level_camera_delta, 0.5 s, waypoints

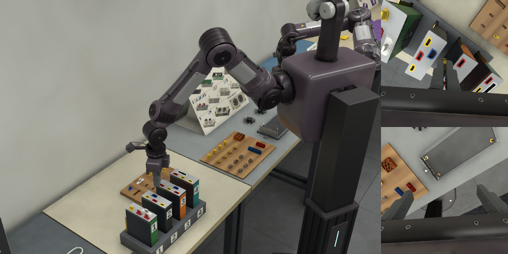R 430 982 1887, 0 100 0, 91 0 42, 110. L -115 1012 1244, 0 100 0, 14 0 99, 3. Base. Camera 1221, 0 53 85, 100 0 0

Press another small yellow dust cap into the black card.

R500500500500500500500 L521510434500554500497 B501500500
